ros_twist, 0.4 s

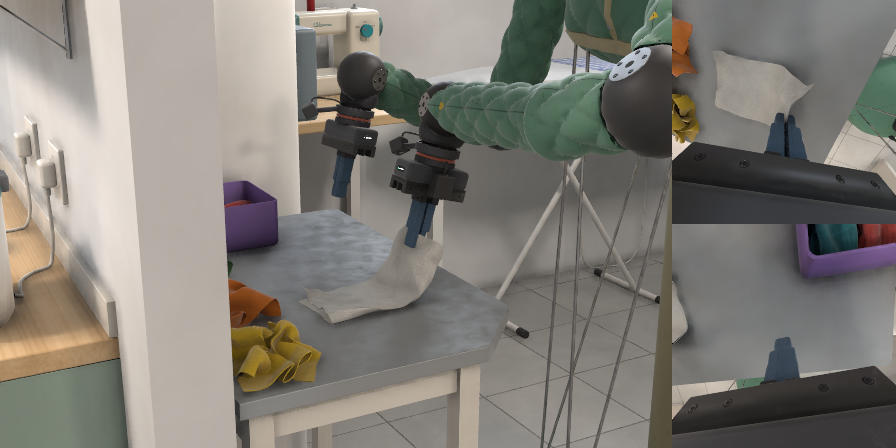R 563 -183 102, 23 6 -97, 26 -97 0, 0. L 517 86 86, 27 4 -96, -95 -17 -27, 2. Base. Camera 1019 1442 560, -25 -92 -30, -96 27 -2

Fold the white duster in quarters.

right_twist: {linear: {x: 0.000, y: 0.001, z: 0.000}, angular: {x: 0.00, y: 0.00, z: 0.00}}
right_gripper: {position: 0.000}
left_twist: {linear: {x: 0.071, y: 0.017, z: 0.053}, angular: {x: -0.07, y: 0.39, z: 0.00}}
left_gripper: {position: 0.000}
cmd_vel: {linear: {x: 0.000, y: 0.000}, angular: {z: 0.000}}
